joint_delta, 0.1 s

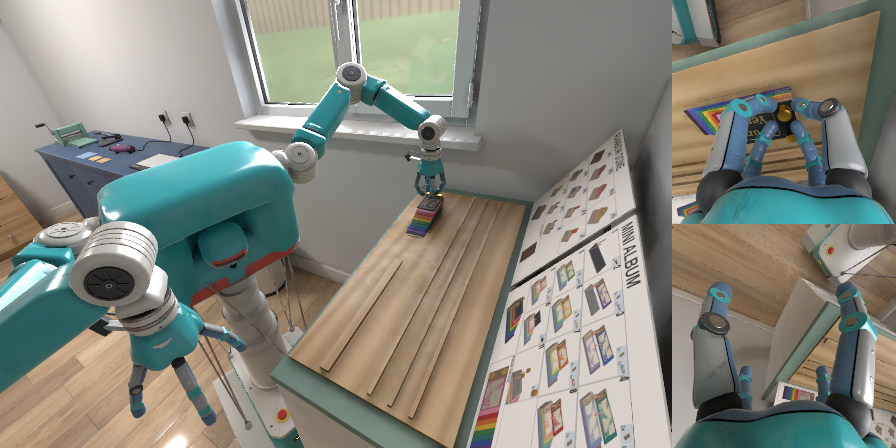R joints 88 46 -47 98 -84 115 162, 456 -163 208, -1 -1 -100, 0 100 -1, 126, tips 0 -73 123, 72 0 123, 0 72 123, -72 0 123. L joints 57 132 -87 107 116 -60 -58, 213 652 70, -1 0 -100, -77 63 0, 26, tips 0 20 124, 20 0 123, 0 -19 123, -19 0 123. Torso joints 324. Base. Camera 814 -109 611, -70 44 -56, 60 79 -13

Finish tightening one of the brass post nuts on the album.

L502506509500503487499512t500508499i508500500m500492500r492500500 B500500500
